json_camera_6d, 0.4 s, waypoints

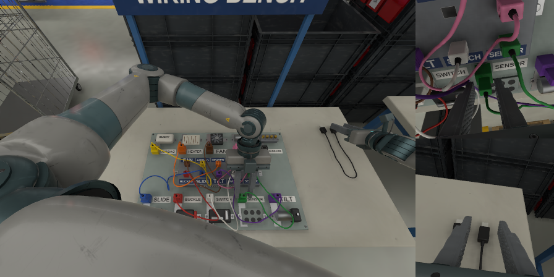R 591 -54 750, 1 -33 94, 100 2 -1, 45. L 123 189 578, 1 89 45, 100 -1 -1, 33. Base. Head 19 57. Camera 643, 0 -54 -84
{"right": {"position": [0.591, -0.054, 0.750], "rotation": [0.012, -0.942, -0.335, 1.000, 0.016, -0.009], "gripper": 0.045}, "left": {"position": [0.123, 0.189, 0.578], "rotation": [0.001, -0.453, 0.892, 1.000, -0.010, -0.006], "gripper": 0.033}, "base": [0.000, 0.000, 0.000], "head": [0.324, 0.999]}

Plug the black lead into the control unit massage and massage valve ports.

{"right": {"position": [0.593, -0.040, 0.774], "rotation": [0.023, -0.942, -0.335, 0.999, 0.031, -0.017], "gripper": 0.034}, "left": {"position": [0.123, 0.137, 0.529], "rotation": [0.000, -0.452, 0.892, 1.000, -0.010, -0.005], "gripper": 0.033}, "base": [0.000, 0.000, 0.000], "head": [0.324, 0.999]}
